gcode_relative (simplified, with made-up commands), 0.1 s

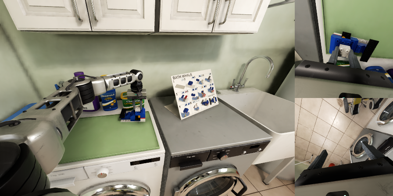R 278 -292 1087, 0 0 -100, 0 100 0, 110. L 538 438 947, 0 0 -100, -61 79 0, 30. Base. Head 36 29. Camera 113 53 1327, 71 52 -48, 59 -81 0

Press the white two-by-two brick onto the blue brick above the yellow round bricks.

T2 G91 G1 X0.0 Y0.0 Z0.0 A0.0 B-0.2 C0.0 S45.4
